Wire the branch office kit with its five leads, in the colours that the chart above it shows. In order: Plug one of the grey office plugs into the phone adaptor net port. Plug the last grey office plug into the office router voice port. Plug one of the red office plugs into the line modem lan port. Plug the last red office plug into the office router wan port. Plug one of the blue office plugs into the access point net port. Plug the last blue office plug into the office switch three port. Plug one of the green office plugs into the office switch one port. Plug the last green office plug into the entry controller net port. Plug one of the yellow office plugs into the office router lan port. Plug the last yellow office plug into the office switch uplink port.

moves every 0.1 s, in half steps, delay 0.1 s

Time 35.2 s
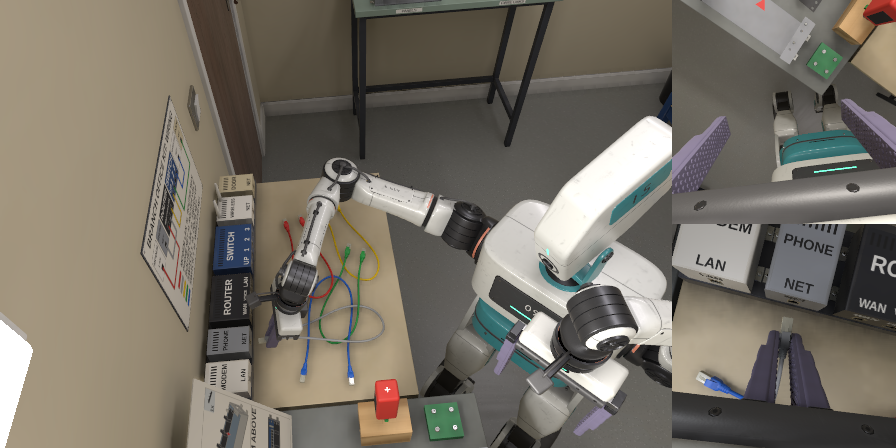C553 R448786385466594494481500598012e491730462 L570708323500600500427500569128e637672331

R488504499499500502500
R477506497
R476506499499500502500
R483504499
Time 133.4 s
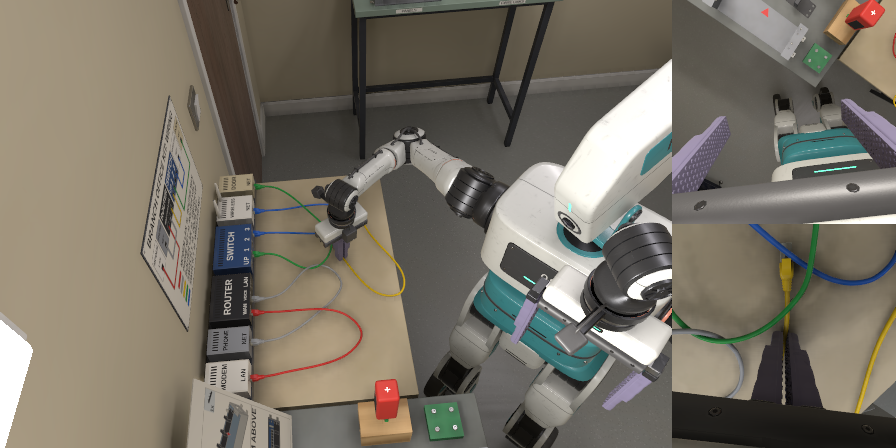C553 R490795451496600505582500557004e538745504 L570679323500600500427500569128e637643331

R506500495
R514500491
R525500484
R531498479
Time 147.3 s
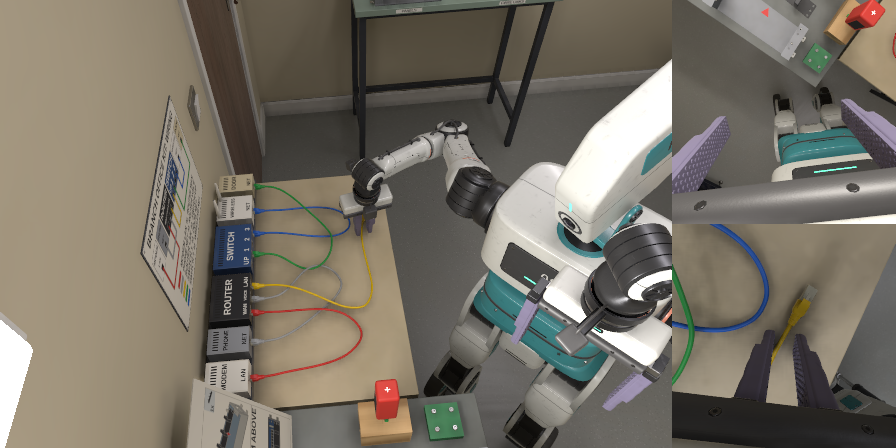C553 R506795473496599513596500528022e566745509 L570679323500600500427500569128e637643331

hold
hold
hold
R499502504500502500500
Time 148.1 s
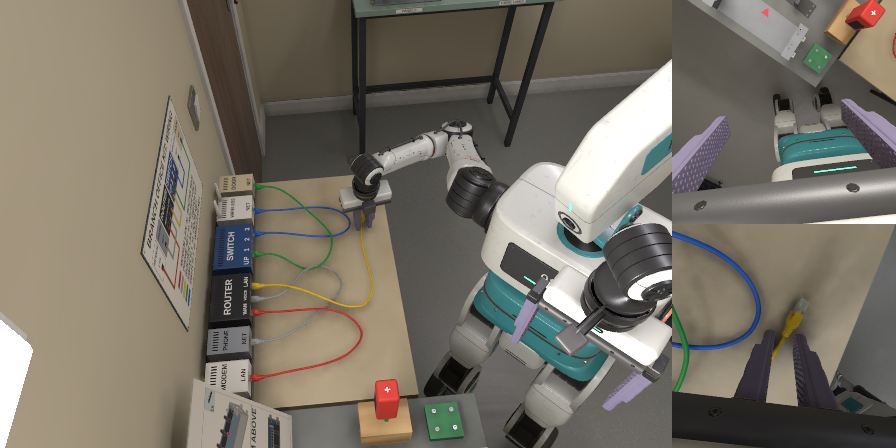C553 R506795477497599513597500522022e569745508 L570679323500600500427500569128e637643331

R501502528503514500500
R500502523503512500500
R501502516500508500500
R500502510
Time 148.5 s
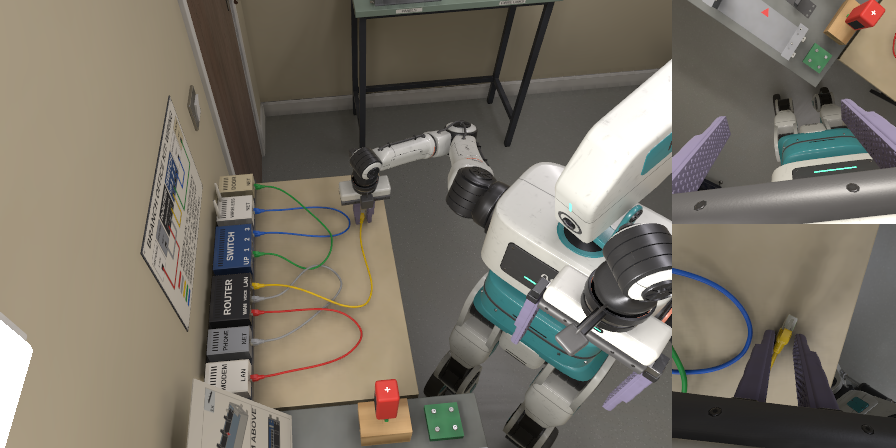C553 R506795482498599513599500514022e571745508 L570679323500600500427500569128e637643331

hold
hold
hold
R500500497503504500500
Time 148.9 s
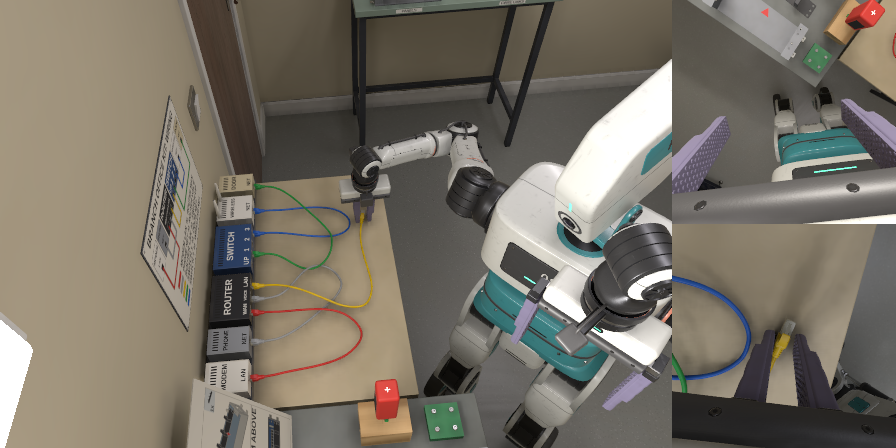C553 R506795482498599513599500514022e572745508 L570679323500600500427500569128e637643331

R498500496503508500500
R496500495500510500500
R495500494500508500478
R498500496500504500500
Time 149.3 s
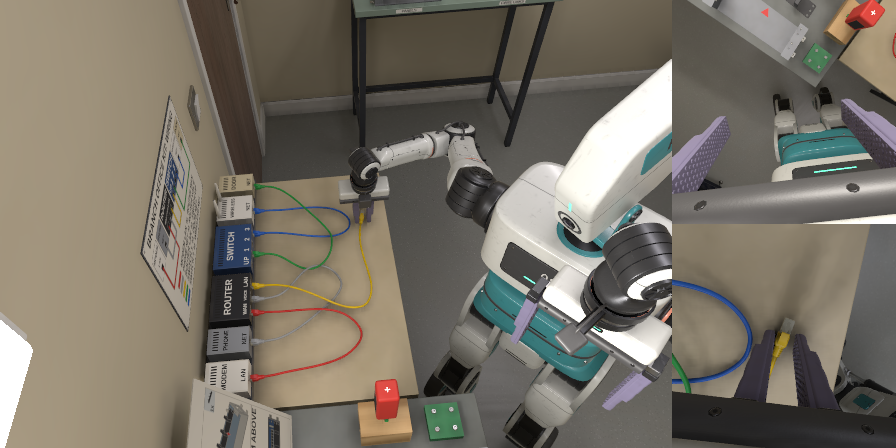C553 R505795481499599514600500507022e569746508 L570679323500600500427500569128e637643331

hold
hold
hold
hold
R497488498
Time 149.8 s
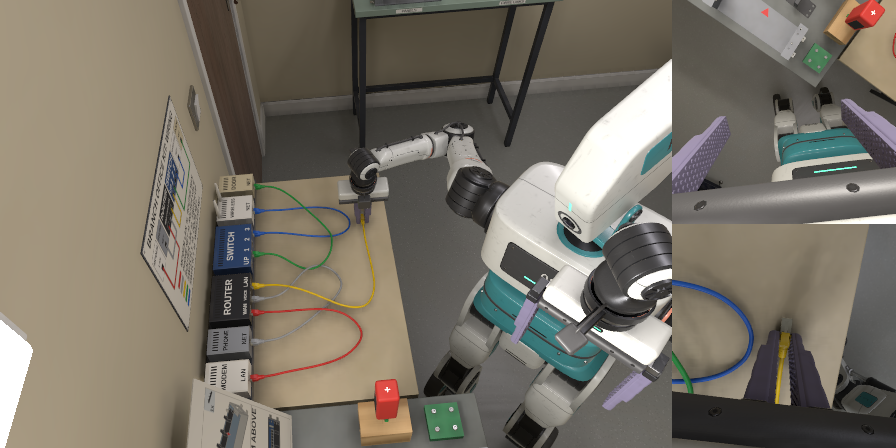C553 R505795481499599514600500507012e569746508 L570679323500600500427500569128e637643331

R492472494500494500500
R479458484500482500500
R465448473503470500500e439474511
R445448460504454501500
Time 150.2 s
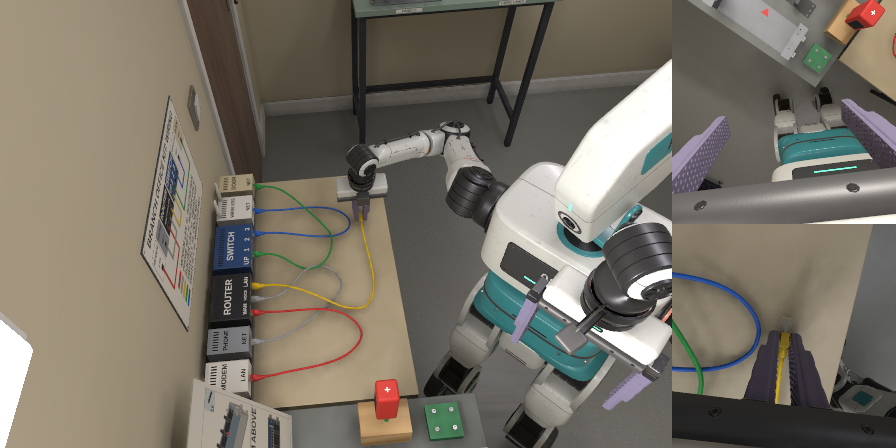C553 R502788479498599514599500516012e561743509 L570679323500600500427500569128e637643331

R429456451504440501500
R418470442504432501500
R415484437505428504500e411488482
R413496436504424505500e423496476
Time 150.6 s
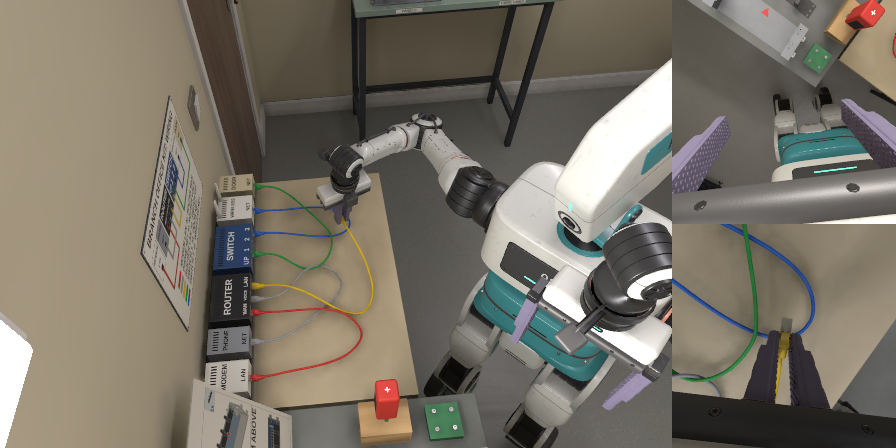C553 R486779467491598515581498559012e539737508 L570679323500600500427500569128e637643331

R409500435502422507500e432496473
R409502435502422507500e439492474
R407502434501422508500e445492473
R409502435500424510500
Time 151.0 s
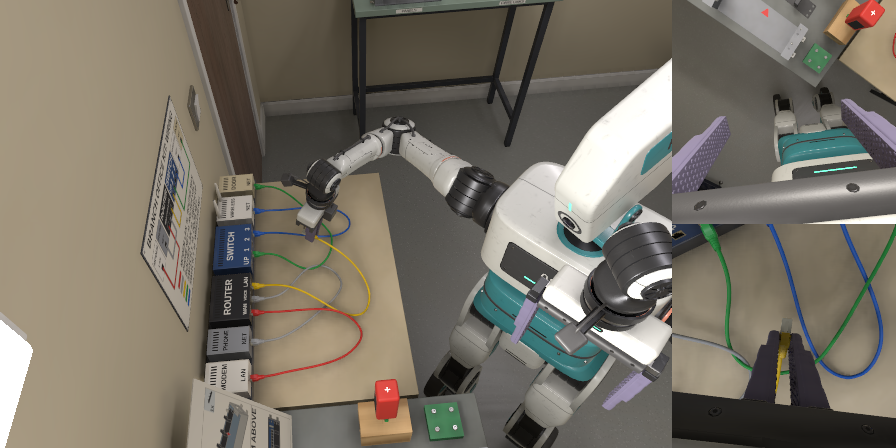C553 R466779453479597509534499594012e524735501 L570679323500600500427500569128e637643331

R412506440498428509500e459482478
R424516452498444509500e467488480
R439524468498464509500
R459526484498482509500
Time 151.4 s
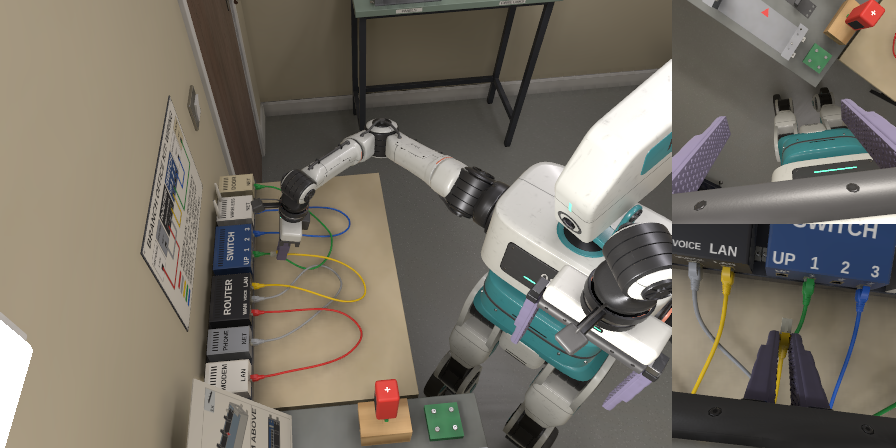C553 R448781441472596497487499599012e516731497 L570679323500600500427500569128e637643331

R478522496498494506500
R490514500
hold
hold
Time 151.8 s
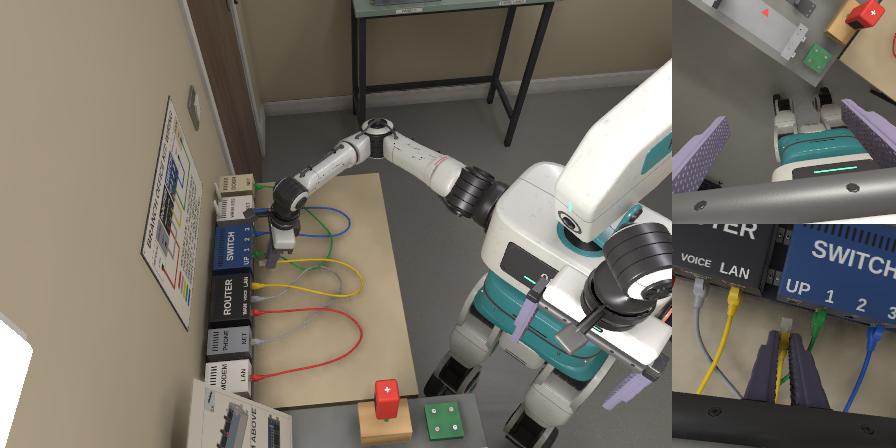C553 R443785440469595495482499598012e516731497 L570679323500600500427500569128e637643331

hold
R502500501
R500500500
R488502499
R477504497497500500500
R477504497
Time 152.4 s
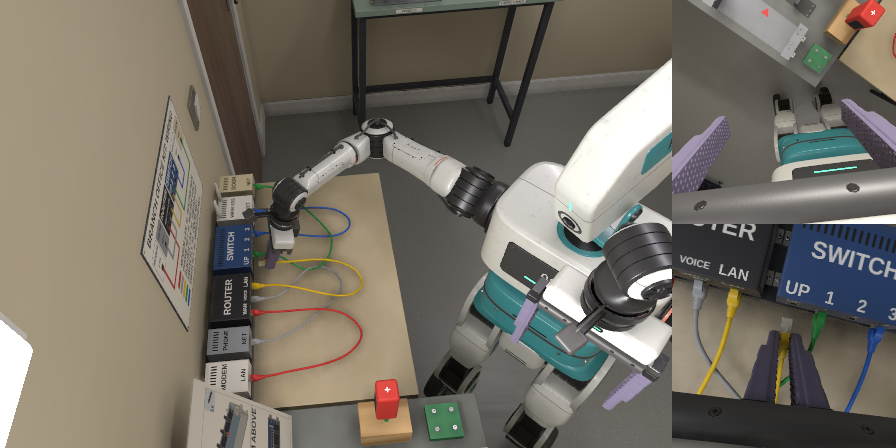C553 R442785439470595495482500598012e515730496 L570679323500600500427500569128e637643331

R481502498
R488504499
R494510501
R494512501
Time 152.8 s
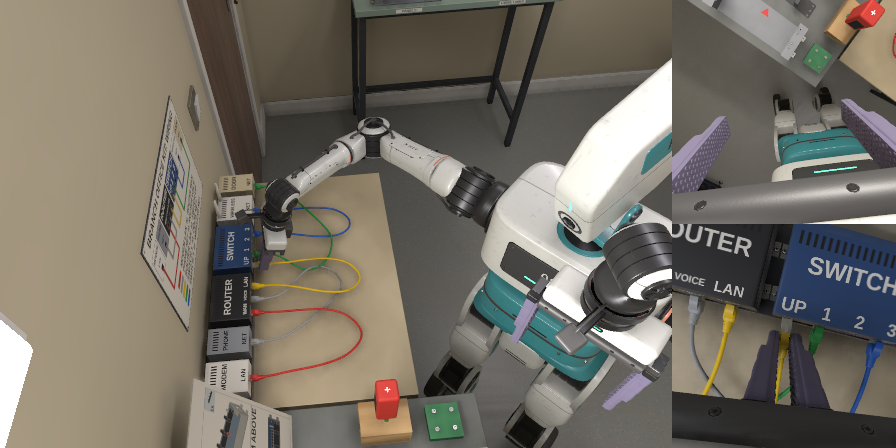C553 R439786439470595494482500598012e513729495 L570679323500600500427500569128e637643331

R495512504
R494506508500502500500
R495504514502504497500
R493500512503508490500
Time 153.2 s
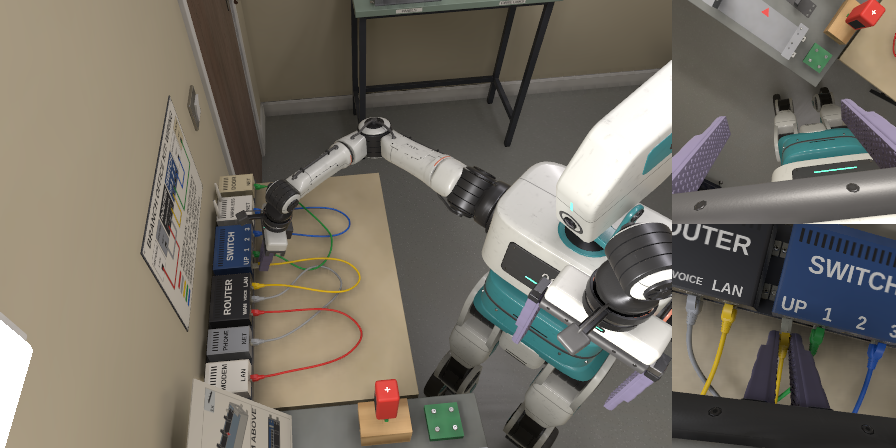C553 R439787440470595494482501598012e513729495 L570679323500600500427500569128e638643331

R494496505505512484500
R488496499505516484500
R486496495504514488500
R488498496502508494500
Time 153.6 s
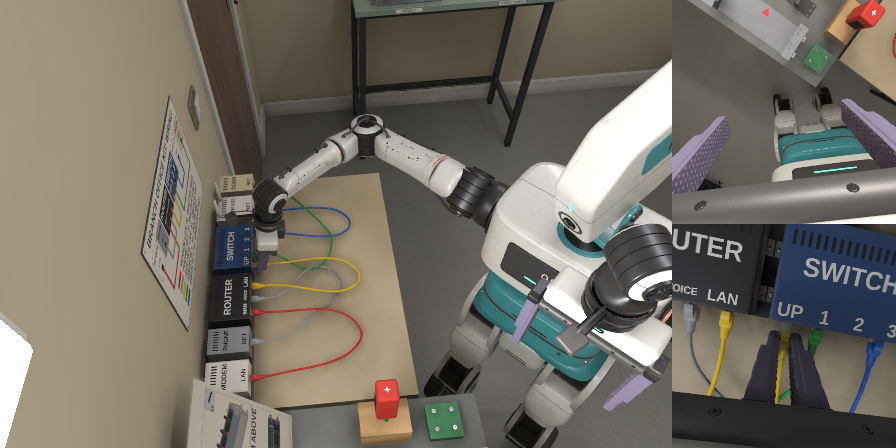C553 R438786439481598498490501599012e506720490 L570679323500600500427500569128e637643331

hold
hold
R483500499500500500500
R473500499500500497500
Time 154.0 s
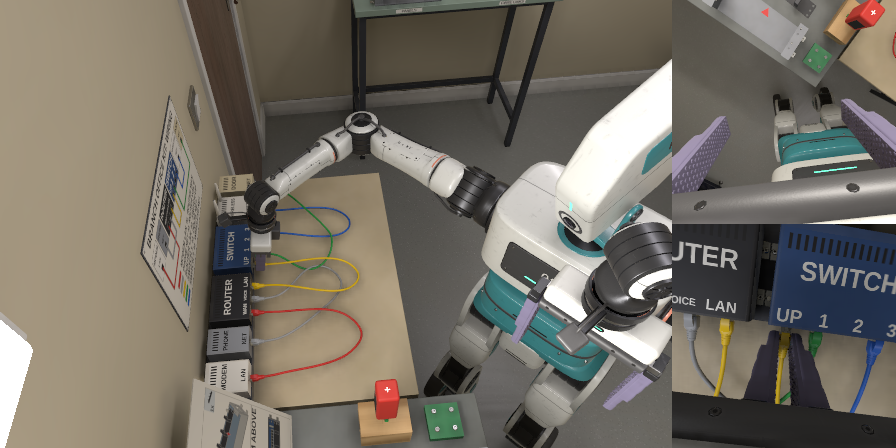C553 R437786439484599499492500600012e505718488 L570679323500600500427500569128e637643331

R468502498500500507500
R471504498499500517500
R473504499498500509500
R476500499500500497500
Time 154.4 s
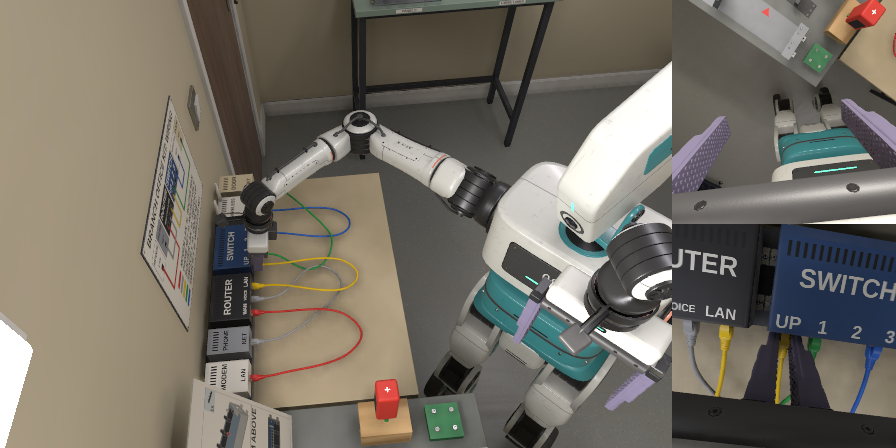C553 R436786439483599499492500600012e504717487 L571679323500600500427500569128e638643331

R484502501
R493502500
R497502500
R502502501499500502500
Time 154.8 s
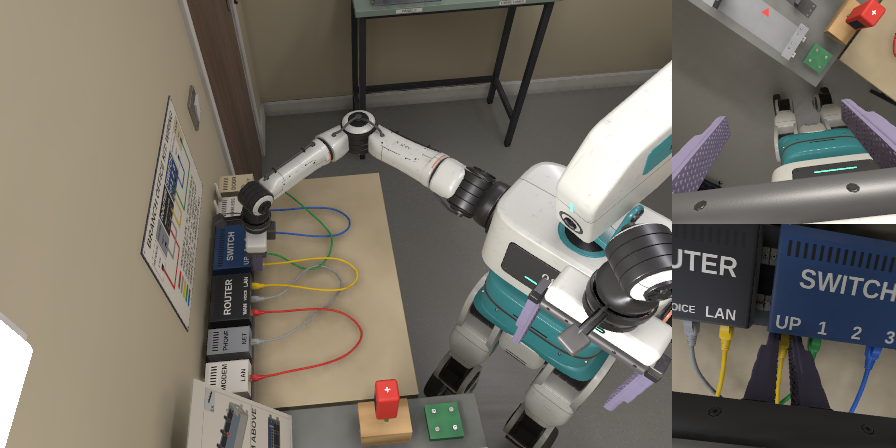C553 R436786439485599499492500600012e504717487 L570679323500600500427500569128e637643331

hold
hold
hold
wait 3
R500500500500500500510
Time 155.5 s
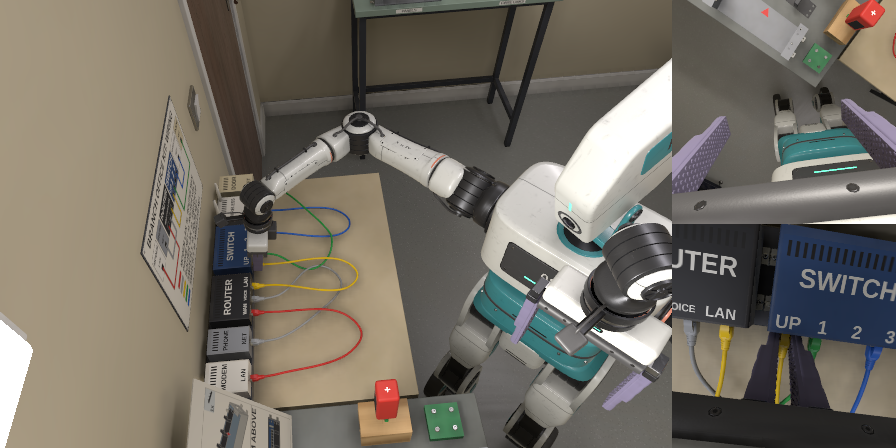C553 R436786439485599498492500600012e504718488 L570679323500600500427500569128e637643331

hold
hold
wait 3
R500498500
R503484500
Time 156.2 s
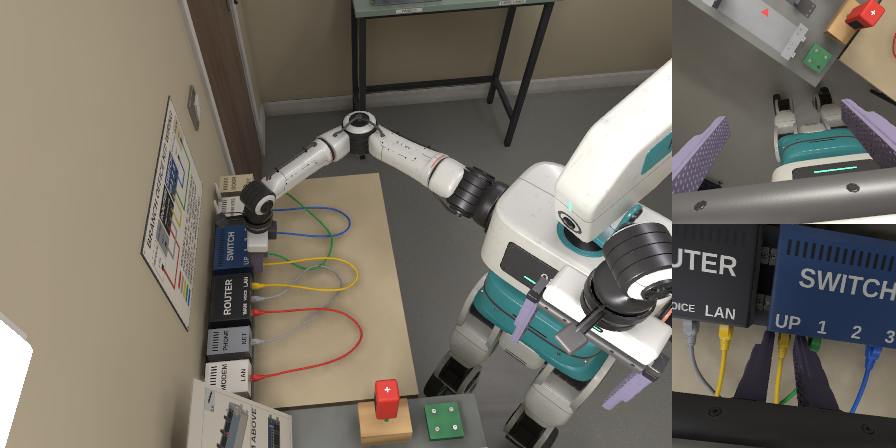C553 R436786439485599499492500600022e504718488 L570679323500600500427500569128e637643331

R510466500500500500538
R529446502
R551428506
R574422506
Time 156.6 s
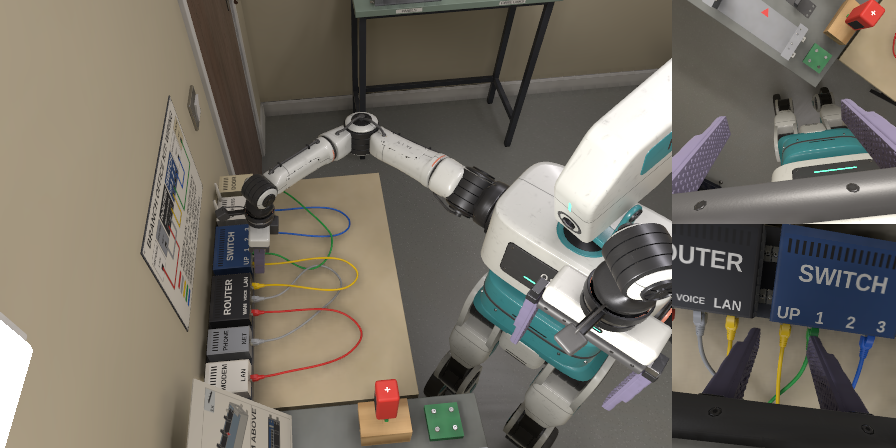C553 R440777439485599498492500600060e507722490 L570679323500600500427500569128e637643331

R590424508
R595424507e522524517
R591428507e516502515
R574444506e515484517
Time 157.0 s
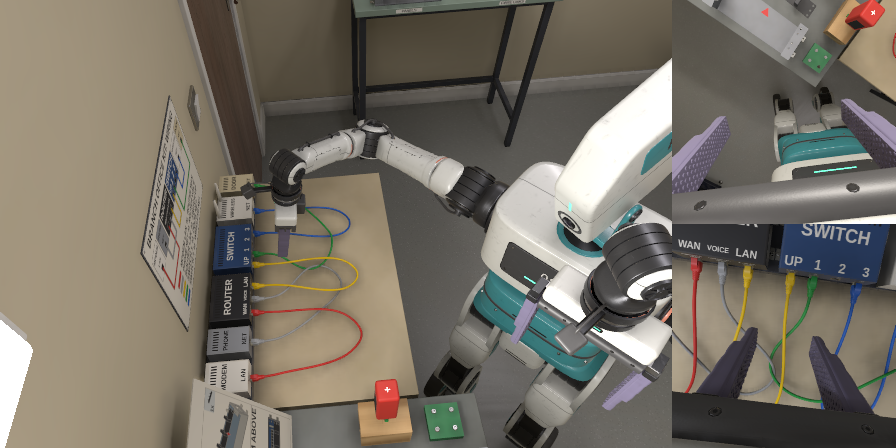C553 R459760441484599498492501600060e512728494 L570679323500600500427500569128e637643331

R549462505e512472514
R526482502e505478506
Re500490500
hold
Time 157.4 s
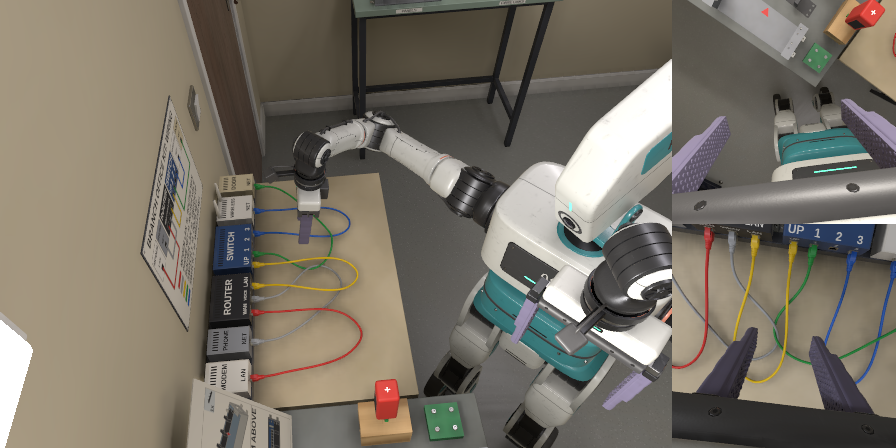C553 R469753442484599499492500600060e514724497 L570679323500600500427500569128e638642331

hold
R500500500
hold
hold
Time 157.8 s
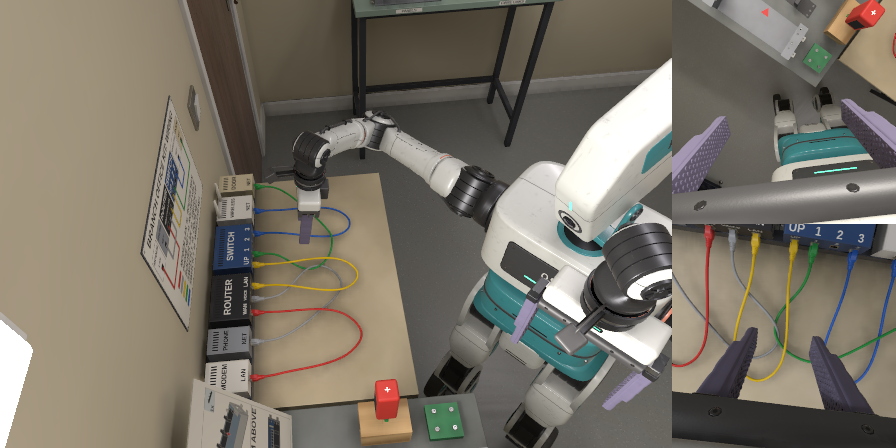C553 R469753442485599499492500600060e514724497 L570679323500600500427500569128e638642331

hold
hold
hold
hold
